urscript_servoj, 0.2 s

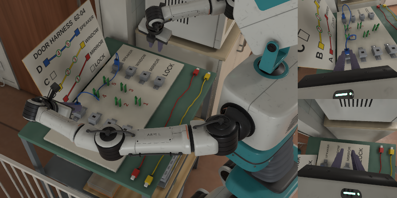R joints 101 0 -104 58 -97 91 -49, 609 -67 122, 27 -32 -91, -94 -31 -17, 32. L joints 79 49 -82 36 -48 82 -90, 613 369 74, 23 -68 -70, -95 -32 0, 19. Torso joints 320. Base. Camera -230 794 1144, 47 -46 -75, -70 -71 0
servoj([1.7705, -0.0013, -1.8218, 1.0140, -1.6861, 1.5886, -0.8607]) # right
rq_move(192) # right
servoj([1.3800, 0.8472, -1.4248, 0.6350, -0.8426, 1.4230, -1.5633]) # left
rq_move(217) # left
set_torso([0.320])
set_base([0.000, 0.000, 0.0000])

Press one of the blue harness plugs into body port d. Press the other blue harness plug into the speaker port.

servoj([1.3696, 0.8446, -1.4226, 0.6298, -0.8402, 1.4186, -1.5735]) # left
rq_move(254) # left
set_base([0.000, 0.000, -0.0003])
